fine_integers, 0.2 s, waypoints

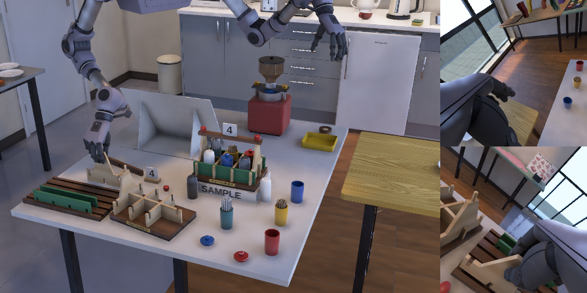R 184 -401 149, 0 0 -100, 48 -88 0, 3, tips 15 38 124, 21 56 125, 5 55 125, -11 40 61, -27 37 56. L 573 328 478, -9 -16 -98, -98 16 7, 96, tips 15 12 123, 26 -105 124, 5 -106 125, -16 -106 122, -40 -102 103. Base. Camera 1624 -1128 966, -67 60 -44, 67 74 -1
18445,-40121,14948,30405,7791,-17,255,1474,3781,12410,2118,5557,12520,500,5514,12535,-1142,4017,6086,-2709,3746,5554,57279,32820,47765,19271,-22571,894,9600,1503,1200,12308,2592,-10545,12443,500,-10623,12529,-1612,-10634,12168,-3973,-10205,10317,0,0,0

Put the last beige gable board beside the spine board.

19322,-39938,19848,29872,9633,-14,0,1690,5755,11597,2017,4547,12118,500,4425,11971,-1140,4017,5881,-2706,3744,5458,57276,32790,47754,19273,-22572,894,9600,1500,1199,12308,2592,-10544,12443,500,-10620,12530,-1612,-10633,12168,-3972,-10203,10318,14,14,-2
